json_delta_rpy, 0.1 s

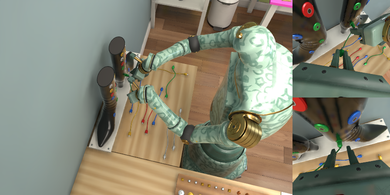R 599 -91 141, 55 -3 -83, -6 -100 0, 34. L 548 39 190, 40 -41 -82, -72 -69 0, 12. Base. Camera 348 730 1459, 9 -47 -88, -97 -22 2

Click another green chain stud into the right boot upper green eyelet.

{"right": {"position": {"x": -14.4, "y": 0.0, "z": 0.7}, "rotation": {"roll": 0.0, "pitch": 0.0, "yaw": 2.1}}, "left": {"position": {"x": 3.0, "y": -4.2, "z": 2.9}, "rotation": {"roll": 0.0, "pitch": 0.1, "yaw": 2.0}, "grip": 0.00}}
